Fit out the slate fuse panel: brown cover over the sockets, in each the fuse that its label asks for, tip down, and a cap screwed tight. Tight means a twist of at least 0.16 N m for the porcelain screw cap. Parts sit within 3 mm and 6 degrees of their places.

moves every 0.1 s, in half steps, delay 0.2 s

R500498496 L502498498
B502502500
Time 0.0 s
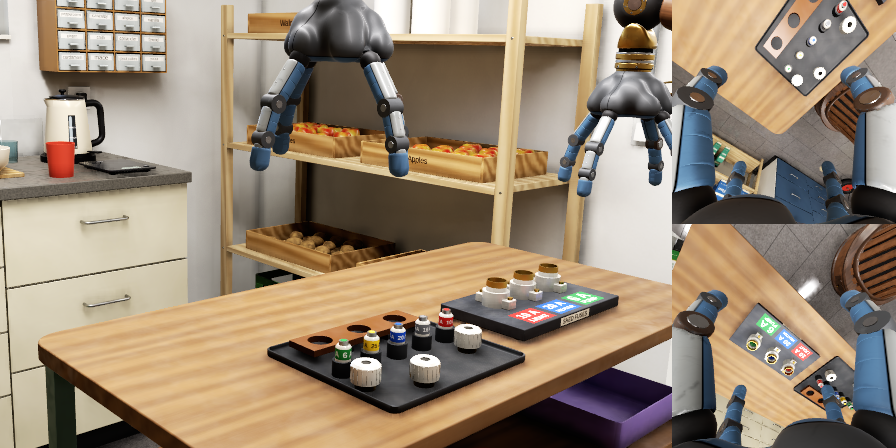C512 R619548579500600500424500435196t500390679i609500679m500609679r391500679e703485515 L500530493500600500576500565195t500610679i610500679m500390679r390500679e513467389

B508507500
R500498498 L498500496 B517513500
B525519499
B531525499
B535529500
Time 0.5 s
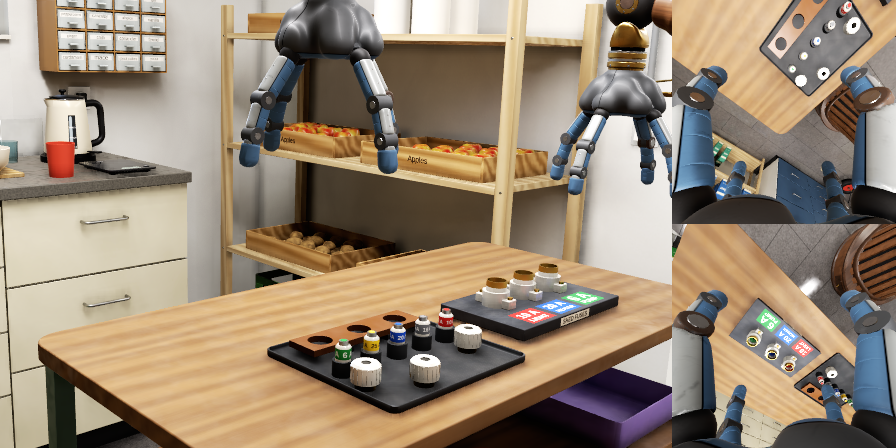C512 R612548580499600500424500436196t500390679i609500679m500609679r391500679e695485517 L493529494500600500576500565195t500610679i610500679m500390679r390500679e505467391

R498498496 B537531500
B538530500
B537529499
B533527499
B528523500
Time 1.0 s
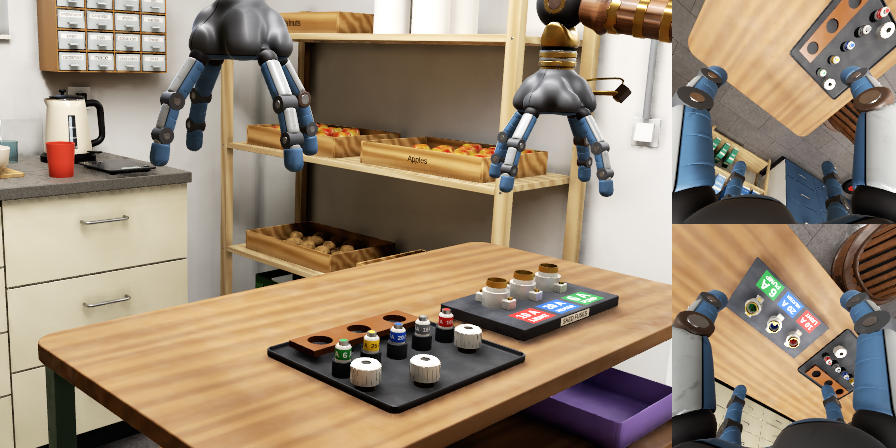C512 R585548585500600500424500436196t500390679i609500679m500609679r391500679e670485522 L466530500500600500576500565195t500610679i610500679m500390679r390500679e479467396

B522517500
B515512500
hold
hold
hold
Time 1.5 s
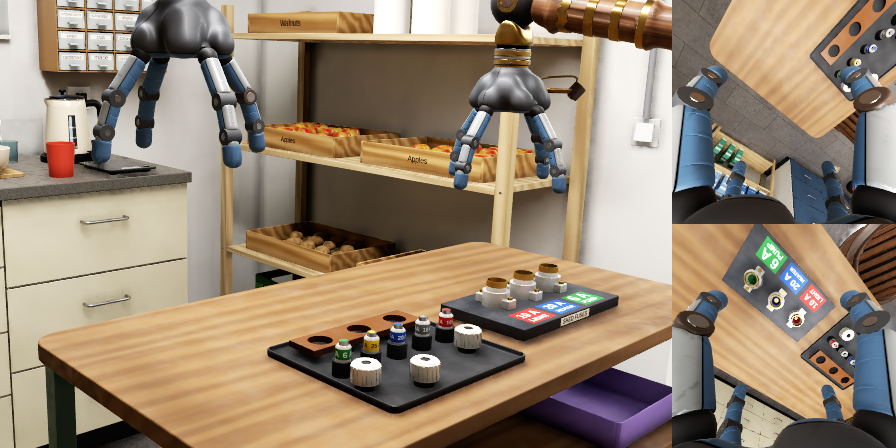C512 R572548588501600500423500436196t500390679i609500679m500609679r391500679e657485524 L452530502501600500576500565195t500610679i610500679m500390679r390500679e465467398

hold
hold
hold
hold
hold
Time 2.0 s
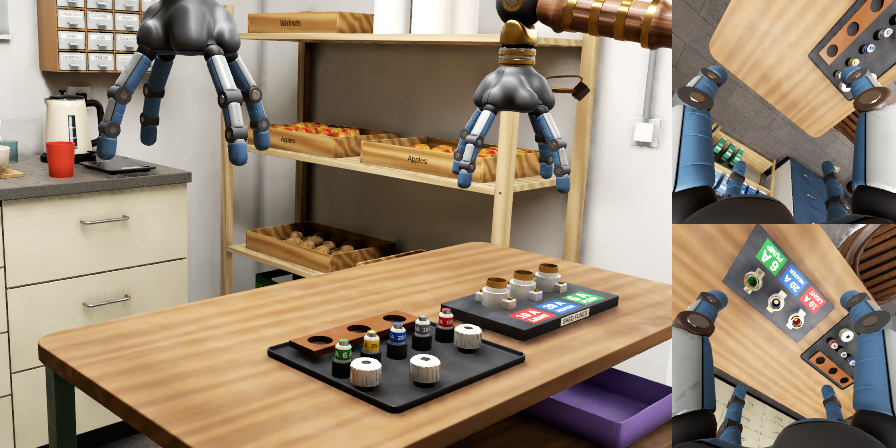C512 R573548588500600500423500436196t500390679i609500679m500609679r391500679e657485524 L454530502500600500576500565195t500610679i610500679m500390679r390500679e466467398

hold
hold
R490502488500504500500t500502500i499500500m500499500r501500500 L498496486
R475508477500510500500t500507500i493500500m500493500r507500500 L489498476
R453514463500516500500t500512500i488500500m500488500r512500500 L477500459
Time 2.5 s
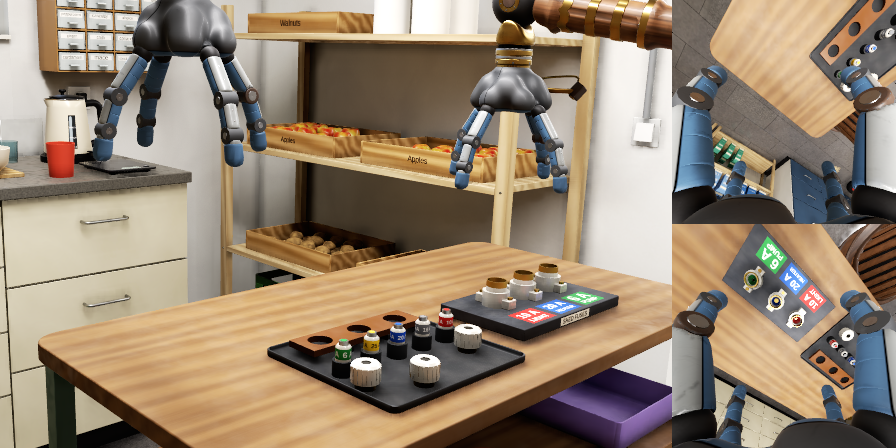C512 R572548587500600500423500437196t500391679i609500679m500609679r391500679e656485524 L453530501500600500576500565195t500610679i610500679m500390679r390500679e465467397

R435520450500518500500t500511500i489500500m500489500r511500500 L471500445
R424524440502520500500t500508500i489500500m500489500r511500500 L470500439e495502456
R420526436502520500500t500505500i489500500m500489500r511500500 L472500439e493500456
R420526436500518500500t500505500i489500500m500489500r511500500 L475498447e495500466
R420526436500518500500t500506500i489500500m500489500r511500500 L483498460e499500476
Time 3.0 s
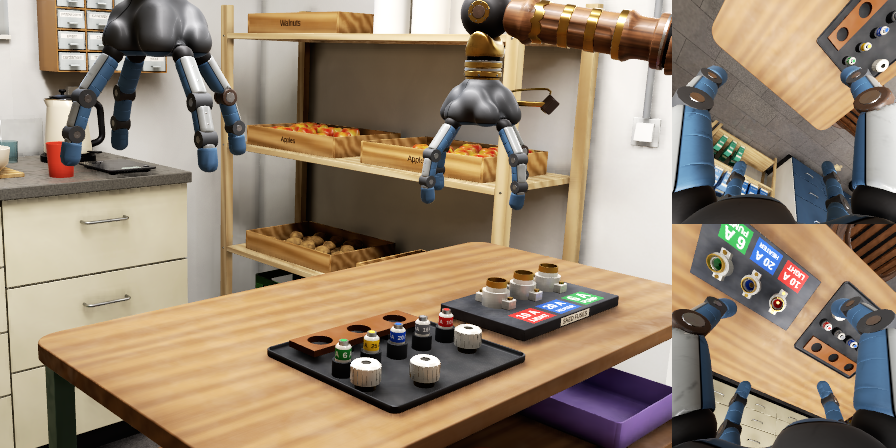C512 R554555574500600500413500451168t500405679i593500679m500593679r407500679e644489520 L445530488500600500576500565195t500610679i610500679m500390679r390500679e465469385

R422528438502520500500t500507500i489500500m500489500r511500500 L487498472e498498486
R422532438502520502500t500508500i489500500m500489500r511500500 L492498482
R424538440500518502500t500508500i489500500m500489500r511500500 L498498490
R426542442500518502500t500509500i489500500m500489500r511500500
R430546444500520502500t500509500i489500500m500489500r511500500
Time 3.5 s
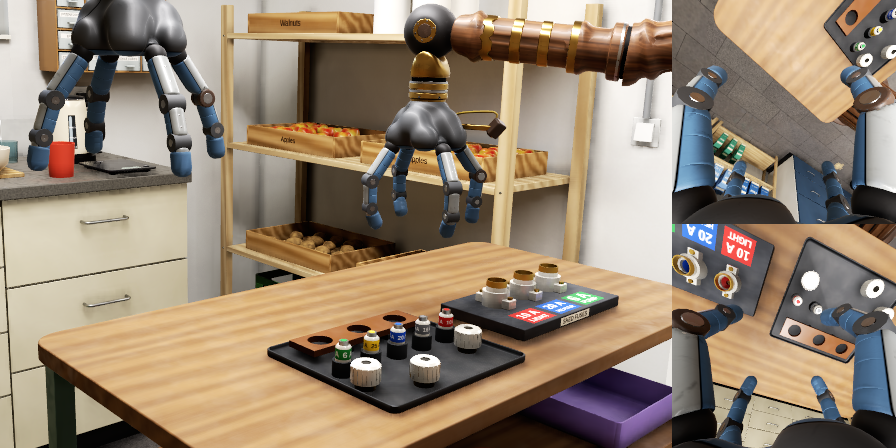C512 R531564556501600500405501469141t500416679i576500679m500576679r424500679e627490516 L442530481500600500576500565195t500610679i610500679m500390679r390500679e465470379

R437552448500520502500t500509500i489500500m500489500r511500500
R449556459502518502500t500509500i495500500m500495500r505500500e446490491
R461560467502518502500t500509500i496500500m500496500r504500500e450490491
R475564479500518502500t500511500e454490489
R486566486500518504500t500506499i488500498m500488498r512500498
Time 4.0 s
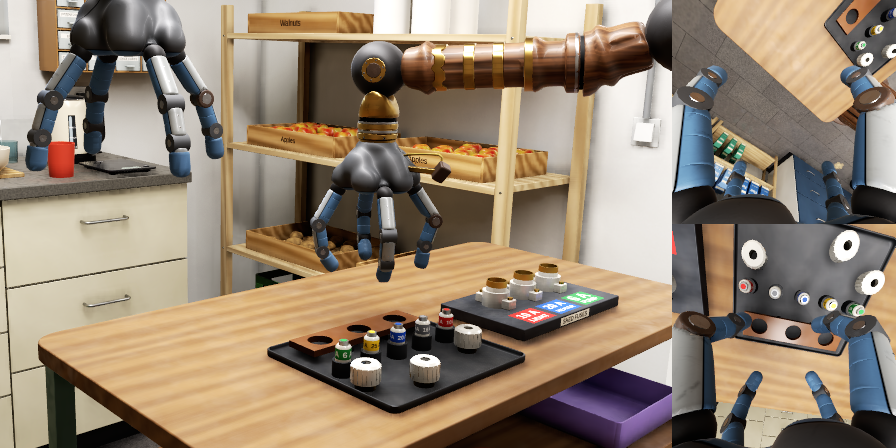C512 R514580543501600500401501487115t500430679i564500679m500564679r436500679e612489512 L442530481500600500576500565195t500610679i610500679m500390679r390500679e465470379

R496552494502516504500t500501500i499500500m500499500r501500500
R502536498502512502500t500504499i496500499m500496499r504500499
R504526502500510502500t500502500i505500500m500505500r495500500
R506520502500508502500i503500500m500503500r497500500
R504510500 L502498500
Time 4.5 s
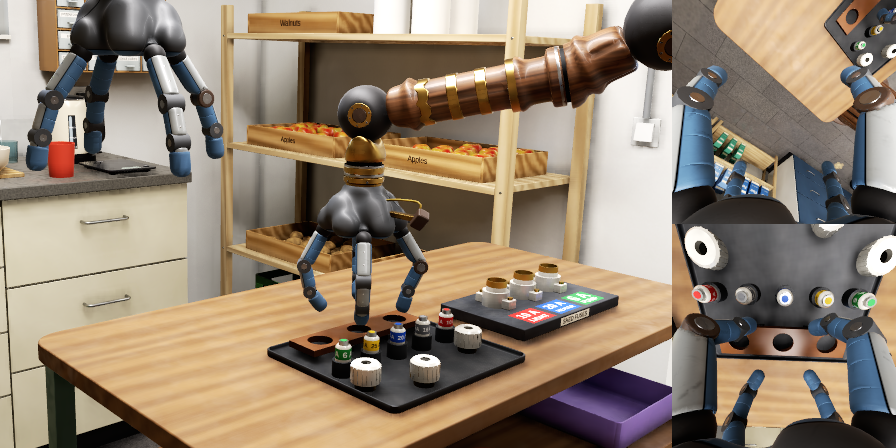C512 R511593542500600500400500501101t500438679i559500678m500559678r441500678e605488509 L442530481500600500576500565195t500610679i610500679m500390679r390500679e465470379

R504502500500502500500
R504498500
hold
hold
hold
R506496500 L506496498
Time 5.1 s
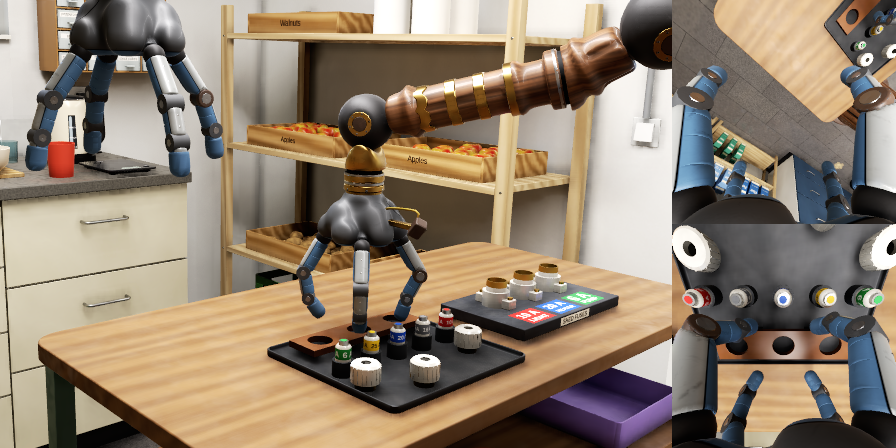C512 R511595542500600500400500503104t500438679i562500679m500562679r438500679e604488509 L442530481500600500576500565195t500610679i610500679m500390679r390500679e465470379

hold
R506496498
hold
hold
hold
R500508500t500505500i495500500m500495500r505500500
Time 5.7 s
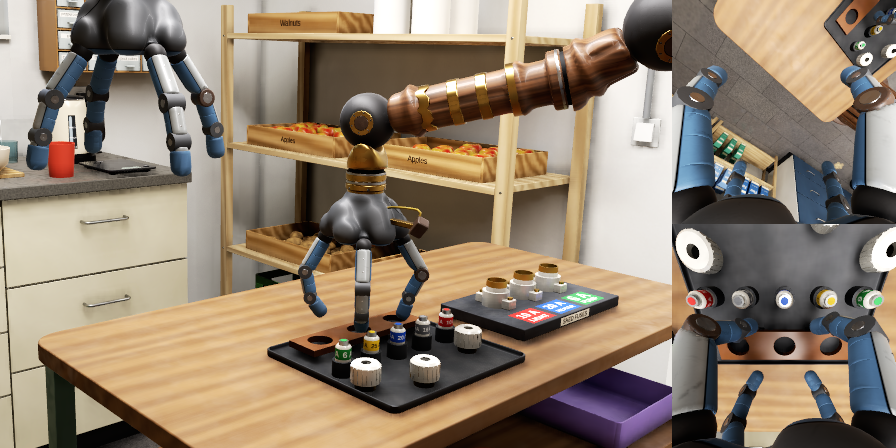C512 R512595542500600500400500503104t500438679i562500679m500562679r438500679e605489509 L442530480500600500576500565195t500610679i610500679m500390679r390500679e465470379

R498518502500498500500
R502522502t500505500
R502520500t500505500i495500500m500495500r505500500
R504520500t500505500i495500500m500495500r505500500
R504518500t500505500i495500500m500495500r505500500
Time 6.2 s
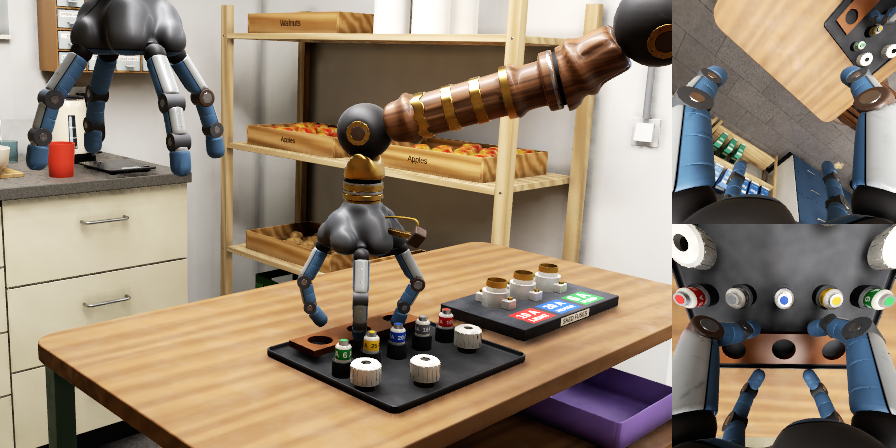C512 R511600542501600500400501503094t500444679i557500679m500557679r443500679e601487508 L442530481500600500576500565195t500610679i610500679m500390679r390500679e465470379

Rt500505500i495500500m500495500r505500500
R504500500t500505500i495500500m500495500r505500500
Rt500499500i495500500m500495500r500500501
R504498498t500503499i495500499m500495499r505500499
Rt500509497i487500496m500487496r514499496
Rt500516495i480501493m501480493r523499492
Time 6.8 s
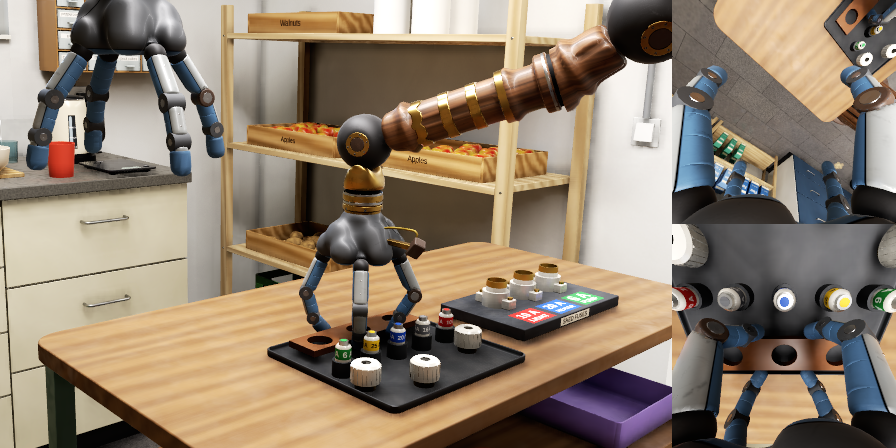C512 R511602542501600500400501503083t500448679i551499679m499551679r448500679e600487508 L442530480500600500576500565195t500610679i610500679m500390679r390500679e465470379

Rt500516495i479501493m501479493r522499492
Ri480502494m502481494r521497493
Ri481503494
Ri482504494m503482494r520495494
R504486500
R504466500
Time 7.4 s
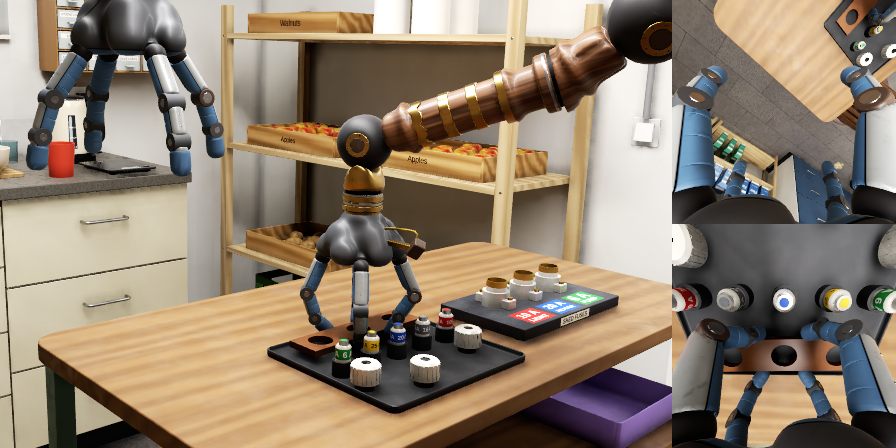C512 R511602542501600500400501503076t500452678i548498678m498548678r451502678e600487508 L442530481500600500576500565195t500610679i610500679m500390679r390500679e465470379

R506444500i482505494m504482494r520494493
R508424500
R518424508e534502517
R535442521i482506494r520493493e535502519
R555460536e544506513
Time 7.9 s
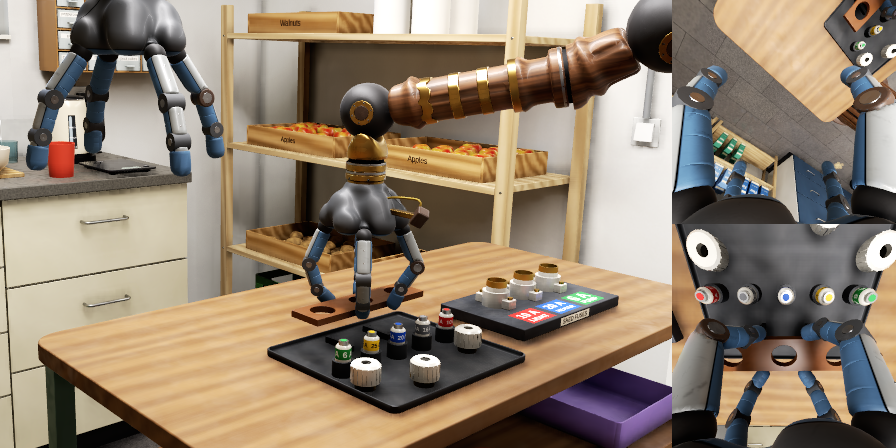C512 R513587543500600501400500503076t500452678i548498678m498548678r451502678e609490510 L442530480500600500576500565195t500610679i610500679m500390679r390500679e465470379

R573470548e552510509 L504498500
R585476554m505482494r520492493e556510508
R590484559e556510506
R592490559e552508503
R592494561e548504503
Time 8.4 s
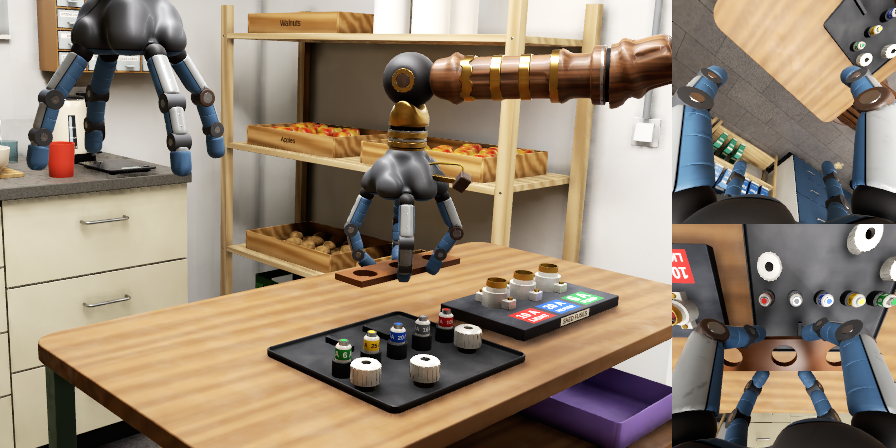C512 R532579556500600500400500503076t500452678i548498678m498548678r451502678e626494510 L442530481500600500576500565195t500610679i610500679m500390679r390500679e465470379

R592498559i482507494m506482494r520491493e544502503
R590498561e540500505
R590498561e538498507
R590500559e536496509
R588502556i482508494m507482494r520490493e534494511
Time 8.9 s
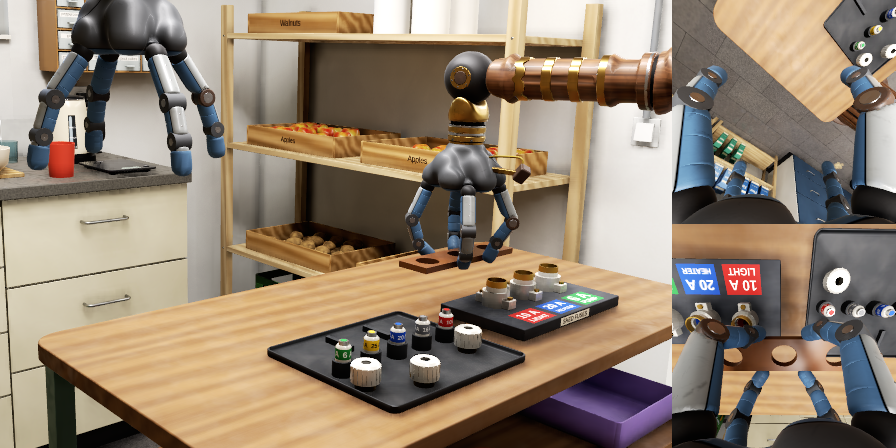C512 R557578573500600500400500502077t500452678i548499678m498548678r451501678e640496509 L442530481500600500576500565195t500610679i610500679m500390679r390500679e465470379

R584504556e530492515
R577506550e524490515
R565506542e518490514
R551508531e512490514 L502498498
R537510523m508482494r520489493e508490514
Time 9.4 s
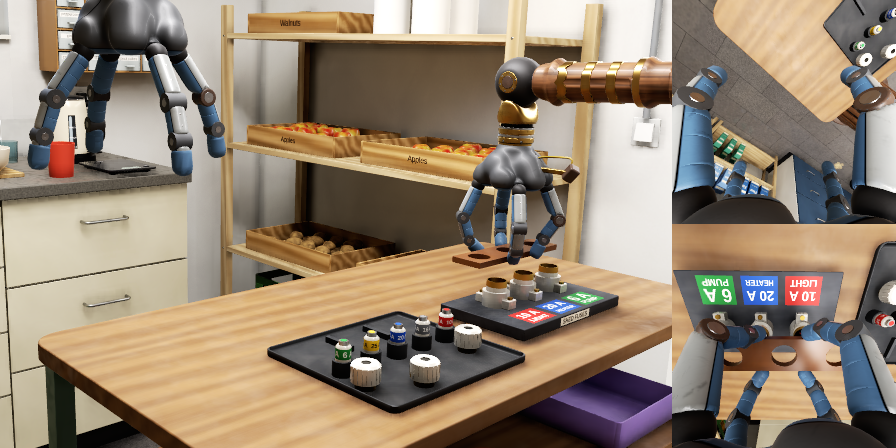C512 R579580588500600500400500502077t500452678i548499678m498548678r451501678e649495511 L442530481500600500576500565195t500610679i610500679m500390679r390500679e465470379

R526512515
R514514506
R506516500
R502516498i482509494m509482494r520488493
R502510498
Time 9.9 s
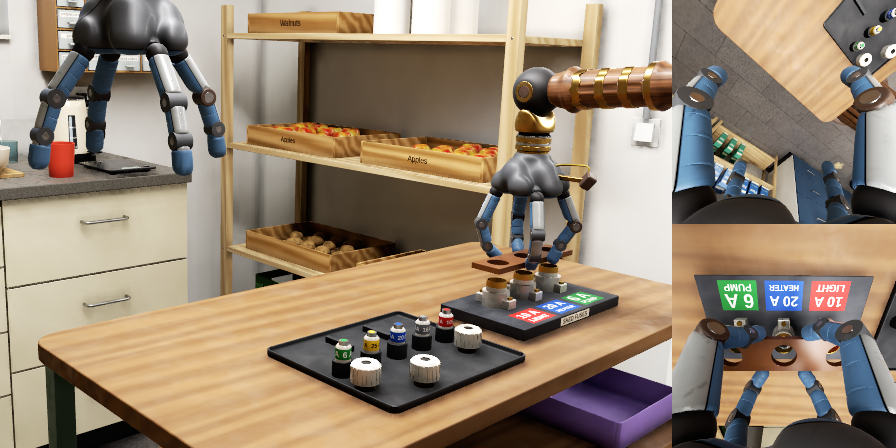C512 R585585592500600500400500502077t500452678i548499678m498548678r451501678e650494512 L442530481500600500576500565195t500610679i610500679m500390679r390500679e465470379

hold
R502498498
hold
Ri482510494m510482494
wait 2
R498498496
hold
Rt499513496m511482494
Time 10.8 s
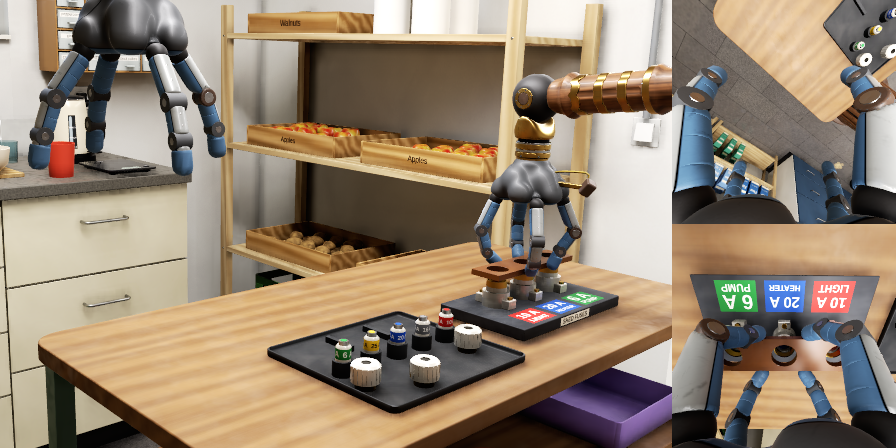C512 R585587592501600500400501503077t500452678i548499678m498548678r451501678e650494512 L442530481500600500576500565195t500610679i610500679m500390679r390500679e465470379

hold
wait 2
R504500498500502502500
R506504498
R504508498t499513495i482511493m512482493r520487492
R502508498
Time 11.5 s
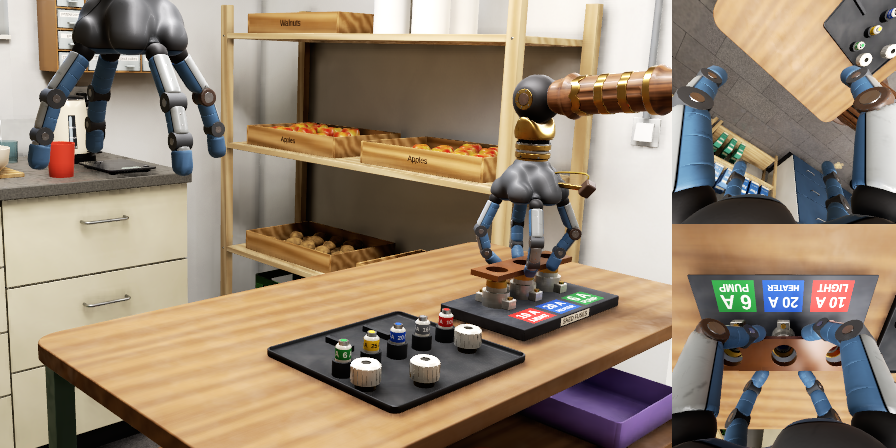C512 R585587592500600500400500503077t500452678i548499678m498548678r451501678e650495512 L442530481500600500576500565195t500610679i610500679m500390679r390500679e465470379

R502506498
R502506496
R500506496
R500506498
R502506498t499514496m513482494
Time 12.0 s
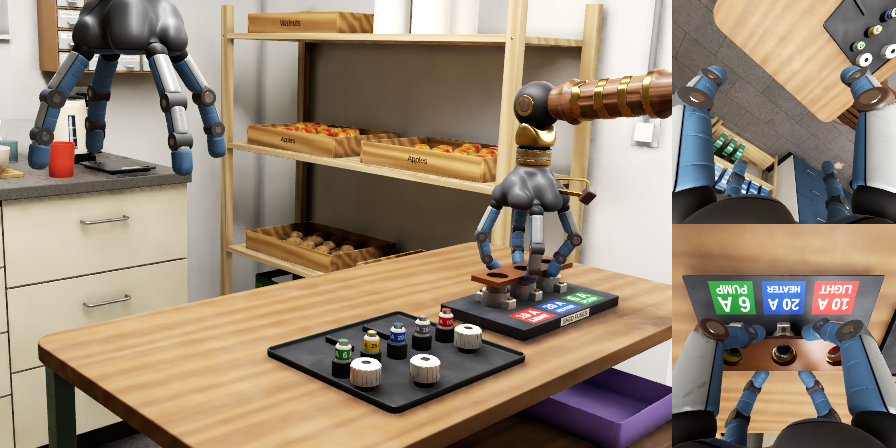C512 R585590592500600500400500503077t500451678i548499678m499548678r451501678e649495512 L442530481500600500576500565195t500610679i610500679m500390679r390500679e465470379

R502508498
R502508498
R502506498
R502506498
R502504498
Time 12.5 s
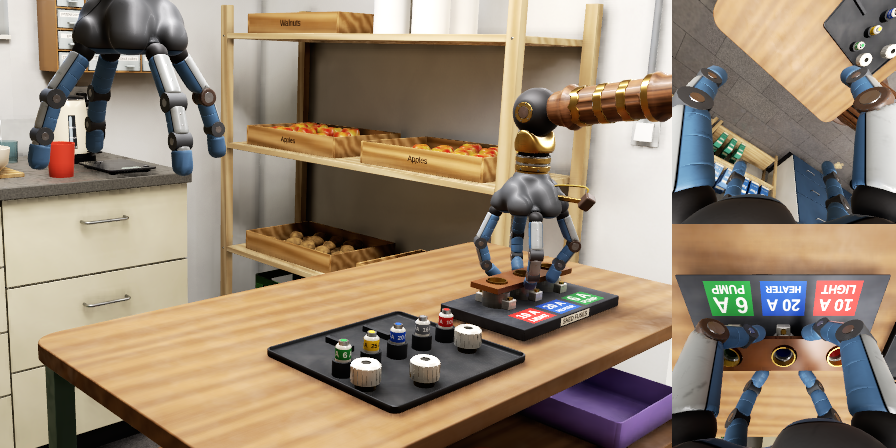C512 R585593592500600500400500503077t500451678i548499678m499548678r451501678e648494512 L442530481500600500576500565195t500610679i610500679m500390679r390500679e465470379

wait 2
R502500498500500500500t500507498i490504497m504491497r510496497
Rt500501500i499500500m500499500r501500500
Rt500499500i501500500m500501500r499500500
Rt500498500i502501500m501502500r499499500
R500498498t500498500i502501500m501502500r498499500
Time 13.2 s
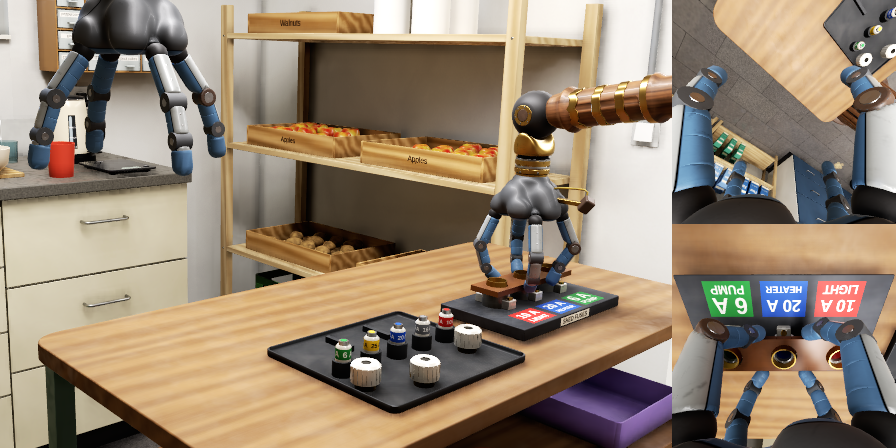C512 R585593592500600500400500504080t500450678i549498678m498549678r450502678e648494513 L442530481500600500576500565195t500610679i610500679m500390679r390500679e465470379

R500494498t500497500i503501500m501503500r498499500
R502480498t500492500i509502500m502508500r492498500
R502466498t500491500i509502500m502509500r492498500
R502464496t500494500i506501500m501506500r494499500
R502470496t500499501m500502501
R502484498i500500501
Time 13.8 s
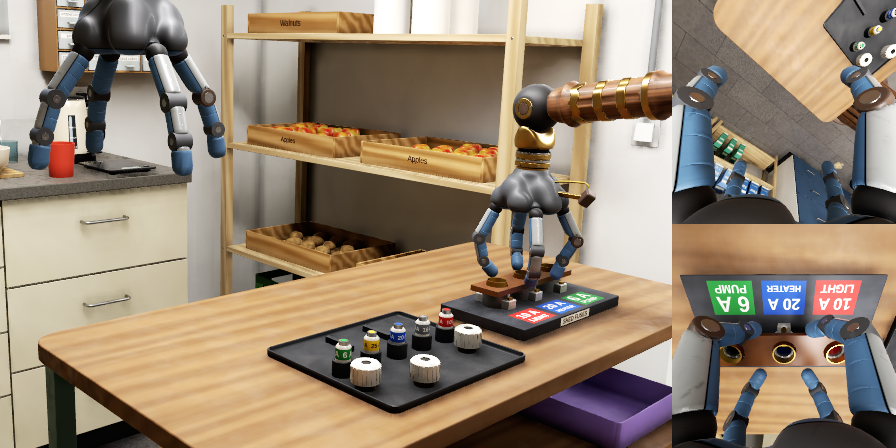C512 R585589592500600500400500504097t500441678i558500678m500558678r442500678e650495511 L442530481500600500576500565195t500610679i610500679m500390679r390500679e465470379

R502494500
hold
hold
R502472498t500504500i497500500m500497500r502500501
R500450494t500509500i491500500m500491500r508500501
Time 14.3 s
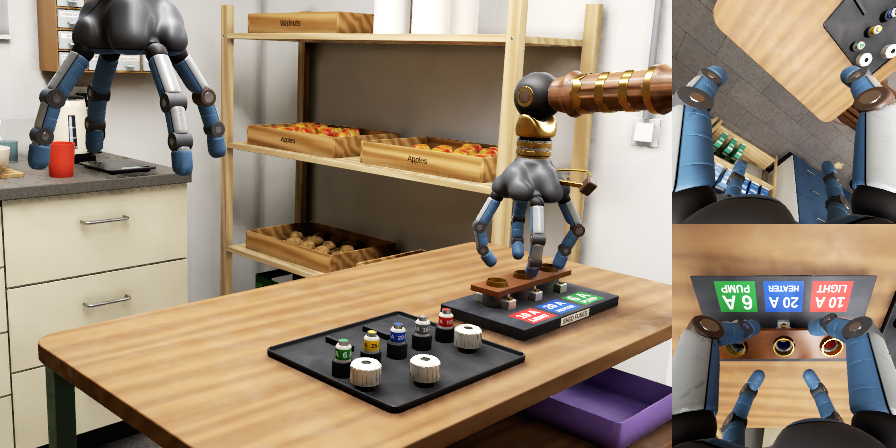C512 R585586592500600500400500503097t500442679i559500679m500558679r441500678e650495512 L442530481500600500576500565195t500610679i610500679m500390679r390500679e465470379

R490456486500502500500t500513500i488500500m500487500r511500501
R477472473t500513500i487500500m500487500r512500500e496498502
R459480457t500513500i487500500m500487500r513500500e490504496
R446486442500502500500t500506500i488500500m500488500r513500500e480510485
R436490428t500506500i494500500m500494500r506500500e475512479
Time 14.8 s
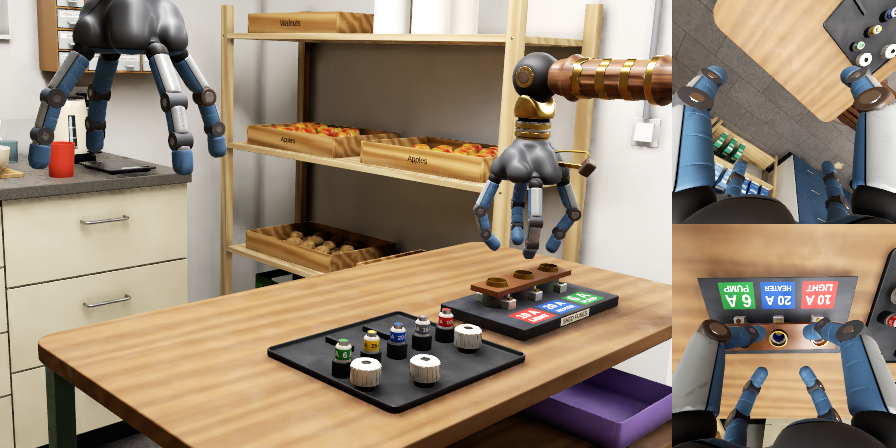C512 R582577588500600500400500504070t500456679i546500679m500546679r452500679e651496509 L442529481500600500576500565195t500610679i610500679m500390679r390500679e465470379

R432492422500502500500i495500499m500495499r506500499
R430494422t500506498i495500498m500495498r506500498
R428496422500502500500t500502500i498500500m500498500r503500500
R430498424
R430500424498502500500
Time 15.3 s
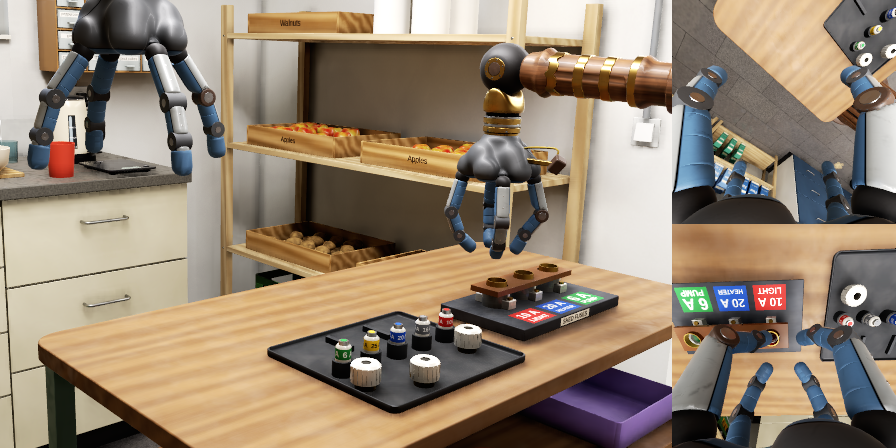C512 R563574568500600501400500507051t500465678i536500678m500535678r464500678e643500501 L442530481500600500576500565195t500610679i610500679m500390679r390500679e465470379

R430500424t500499500e468498501
R430500422500502502500e468496503
R430498422500502502500
R430498424500502502500
R430500424
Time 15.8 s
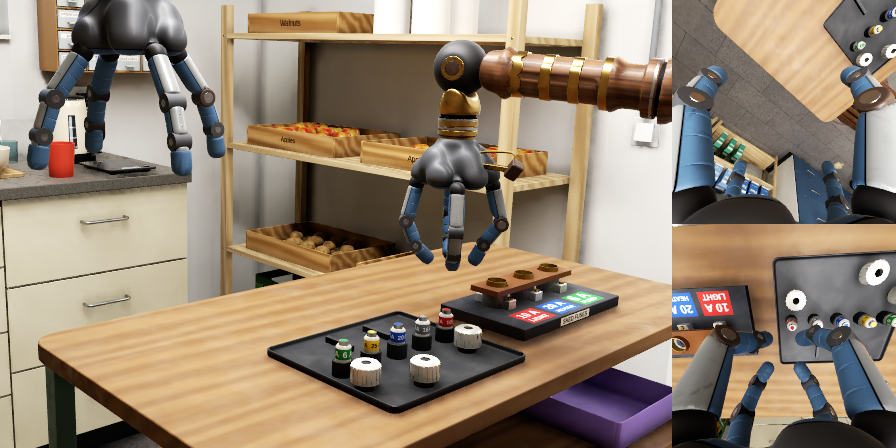C512 R542575547501600500400501509052t500464679i536500679m500536679r464500679e634501499 L442530481500600500576500565195t500610679i610500679m500390679r390500679e465470379

R430500424500502500500
R432502424
R432506426498502502500
R438510430
R444512436500502502500e450484507
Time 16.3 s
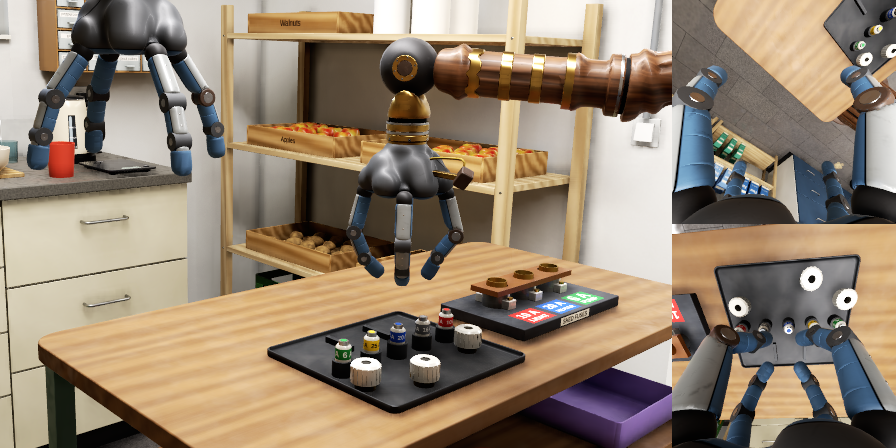C512 R522575526501600501401501511052t500464679i536500679m500536679r464500679e621499499 L442530481500600500576500565195t500610679i610500679m500390679r390500679e465470379

R453516447e454484507
R463520457500502502500
R473524467
R481528477500502502500
R490528490
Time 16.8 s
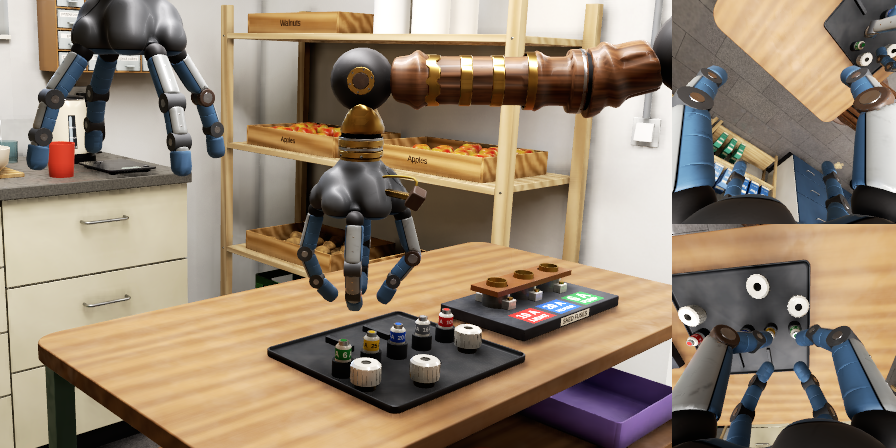C512 R507580511501600500401501513052t500464679i536500679m500536679r464500679e609496499 L442530481500600500576500565195t500610679i610500679m500390679r390500679e465470379

R498526496
R504524498
R504520500500502502500
R504510500
hold
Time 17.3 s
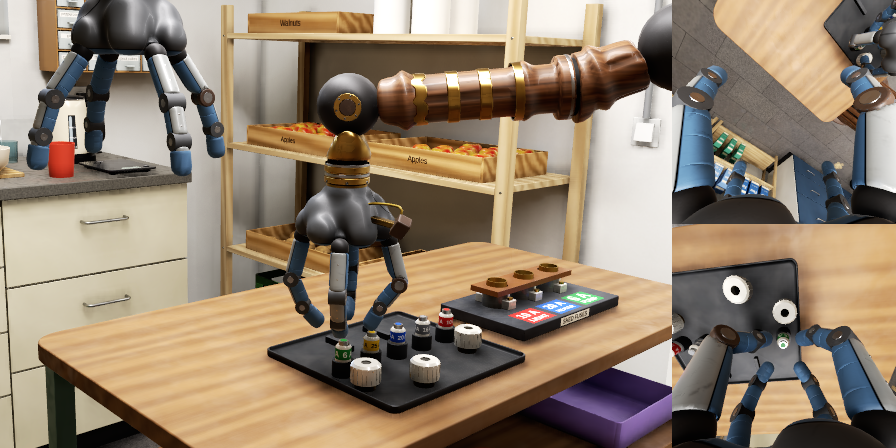C512 R505588508501600500401501513052t500464679i536500679m500536679r464500679e606495497 L442530481500600500576500565195t500610679i610500679m500390679r390500679e465470379

hold
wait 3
R504498500
R506498502
hold
hold
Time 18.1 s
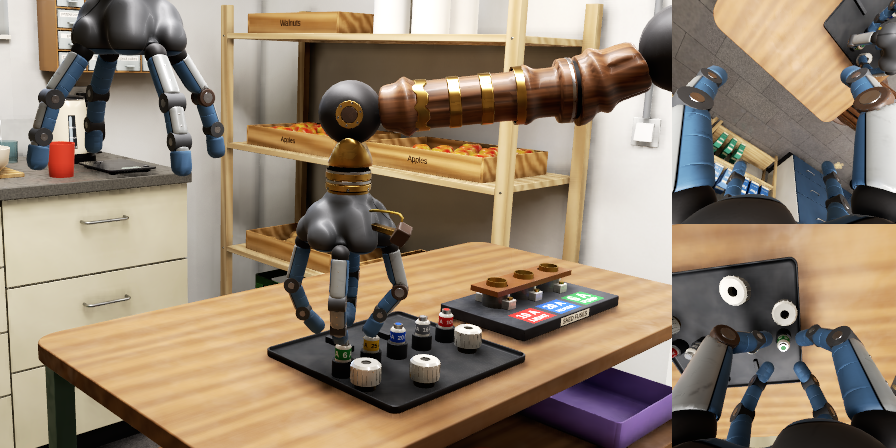C512 R505589509500600501401500514052t500464679i536500679m500536679r464500679e607495497 L442530481500600500576500565195t500610679i610500679m500390679r390500679e465470379

hold
R502512498t500505500i494500500m500494500r506500500
R502524500
R504524500t500505500i494500500m500494500r506500500
R504520500t500505500i494500500m500494500r506500500
R504516498t500505500i494500500m500494500r506500500
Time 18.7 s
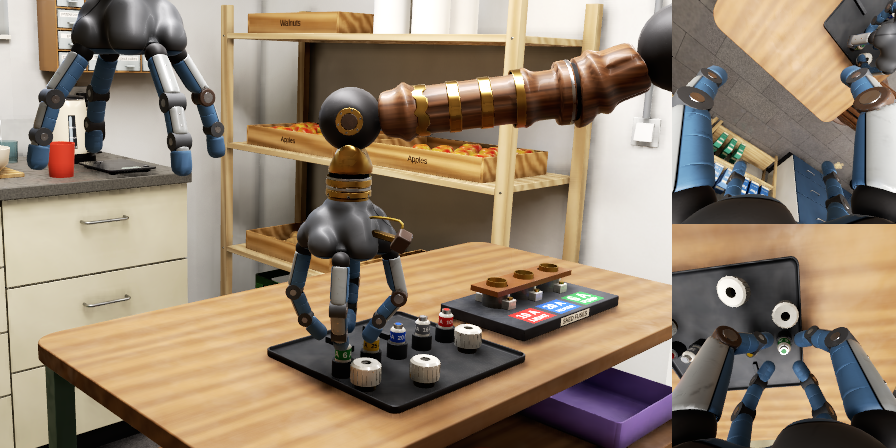C512 R505593509500600500401500514043t500468679i532500679m500531679r468500679e605495497 L442530480500600500576500565195t500610679i610500679m500390679r390500679e465470379

R502510500t500505500i494500500m500494500r506500500
R504504500t500505499i494500499m500494499r506500499
Rt500505500i494500500m500494500r506500500
R504500500t500505500i494500500m500494500r506500500
Rt500504500i495500500m500495500r505500500
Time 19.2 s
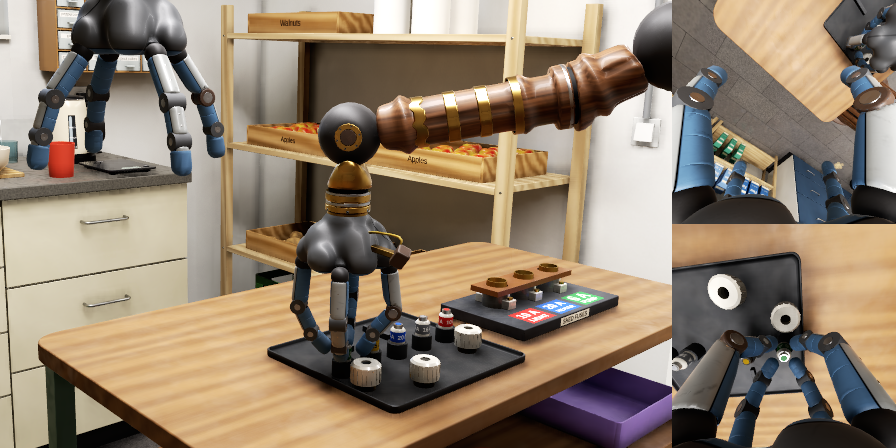C512 R505596509500600501401500514030t500475679i525500679m500524679r475500679e605495496 L442530481500600500576500565195t500610679i610500679m500390679r390500679e465470379

Rt500505500i494500499m500494499r506500499
Rt500505500i498500499m500498499r504500499
Rt500502499i495500498m500495498r505500498
Rt500505496i490500494m500489494r510500494
R504494500t500508494i484500491m500483491r516500491
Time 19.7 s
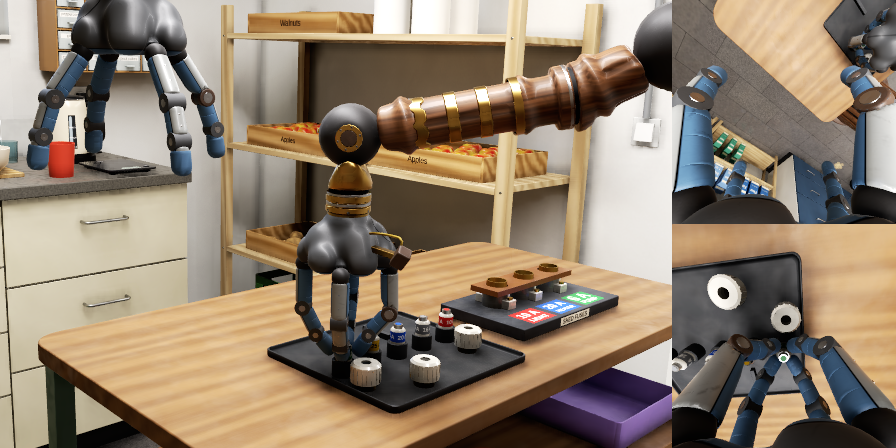C512 R505597509500600501401500514019t500481680i520500680m500519680r481500680e605495496 L442530481500600500576500565195t500610679i610500679m500390679r390500679e465470379

R502476500t500509494i484500491m500484491r516500491
R504456498t500509495
R504432498e510496516
R506418502
R516428512
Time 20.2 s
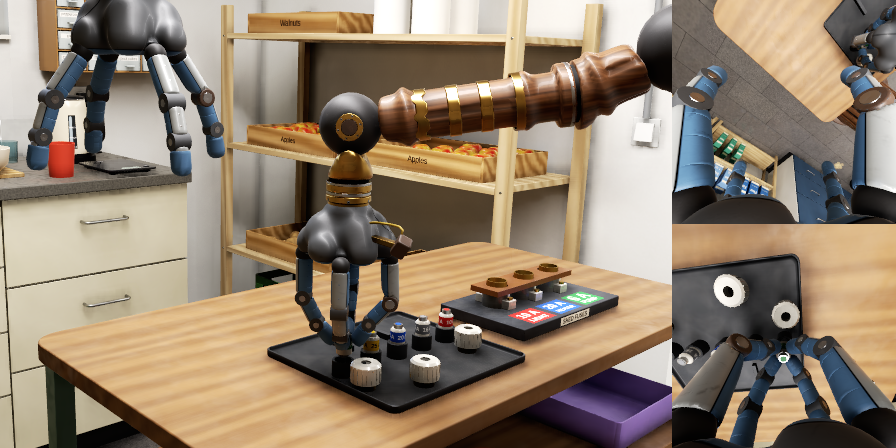C512 R505590508500600501401500514017t500481678i518500679m500517679r482500679e608496497 L442530481500600500576500565195t500610679i610500679m500390679r390500679e465470379

R527448525
R545462543
R562470560
R574478570
R578486574
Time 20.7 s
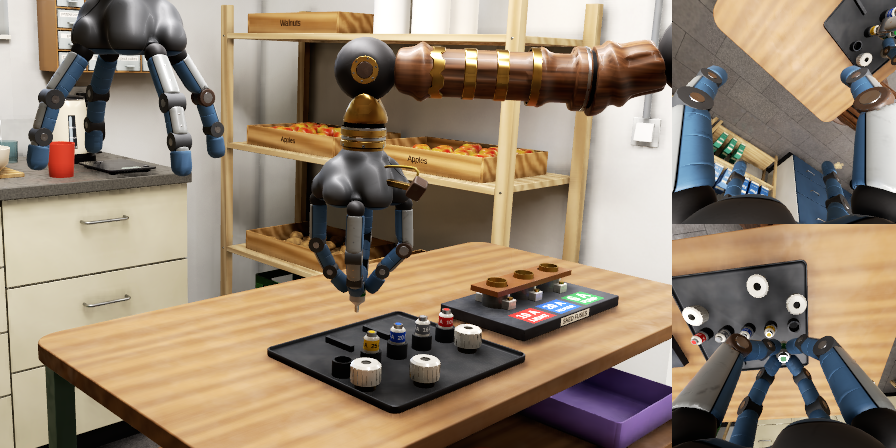C512 R512574516500600501401500514017t500481678i518500679m500517679r482500679e618498499 L442530480500600500576500565195t500610679i610500679m500390679r390500679e465470379

R578490578e546504511
R580494578
R580498578
R578500576
R578498576
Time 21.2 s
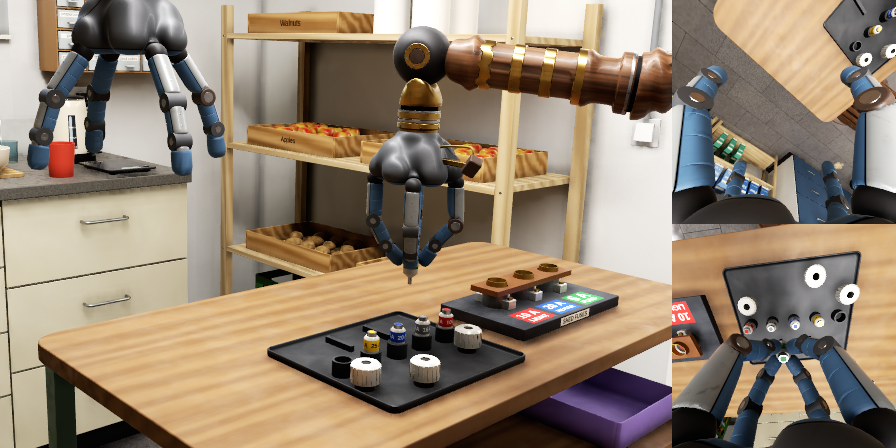C512 R533571538500600500401499514017t500481678i518500679m500517679r482500679e632501498 L442530481500600500576500565195t500610679i610500679m500390679r390500679e465470379

R580498578e531494519
R580500578
R580500578
R578498576
R578498578
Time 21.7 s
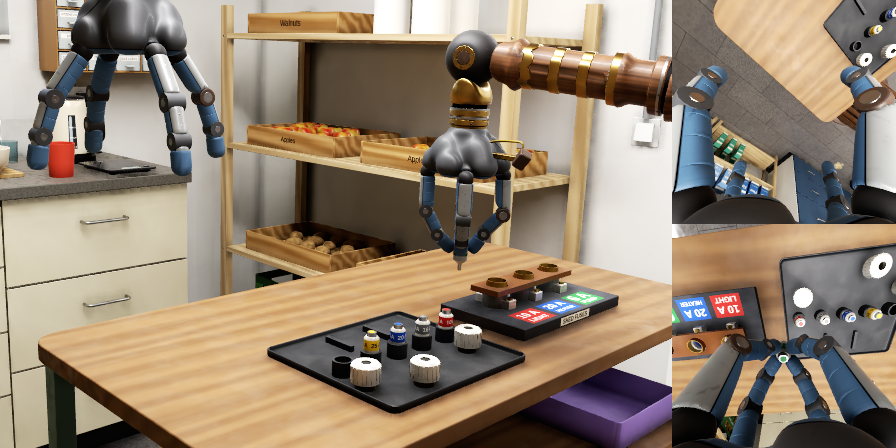C512 R555571559500600500401500514017t500481678i518500679m500517679r482500679e642501499 L442530481500600500576500565195t500610679i610500679m500390679r390500679e465470379

R578498576e527484537
R578498576
R578498576500500500500
R578500576
R574502574
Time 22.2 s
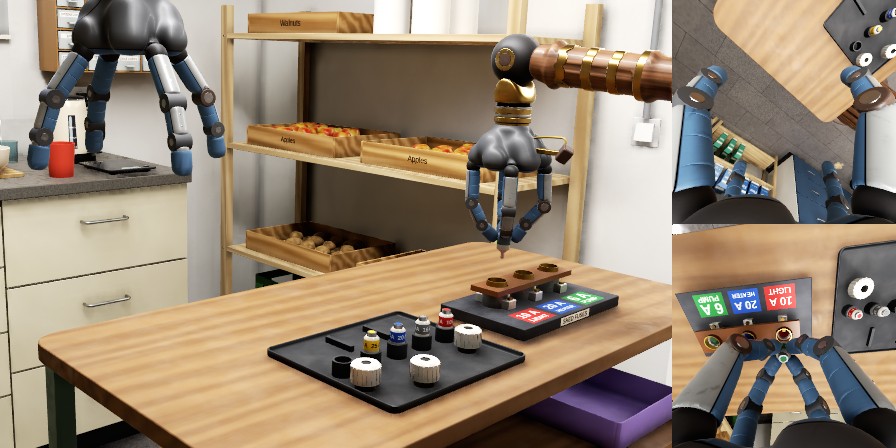C512 R576571581500600500401500514017t500481678i518500679m500517679r482500679e650498506 L442530481500600500576500565195t500610679i610500679m500390679r390500679e465470379

R570504568
R560506558
R551508547e513474536
R539510537m501485491r515502491e509478532
R529510527
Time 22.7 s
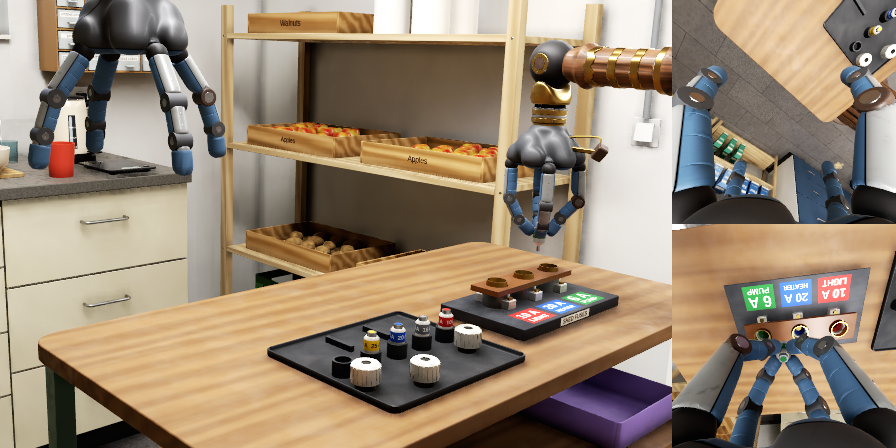C512 R595573600500600499401500514017t500481678i518500679m500517679r482500679e655492515 L442529481500600500576500565195t500610679i610500679m500390679r390500679e465470379

R518514512
R510516504
R502516500
R500514498
hold
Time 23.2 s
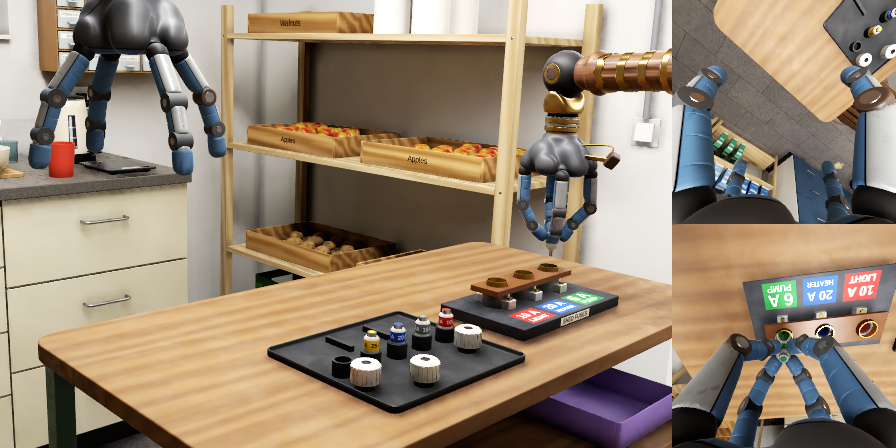C512 R600577606500600500401500514017t500481678i518500679m500517679r482500678e655490518 L442529481500600500576500565195t500610679i610500679m500390679r390500679e465470379

hold
hold
hold
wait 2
R498498496
hold
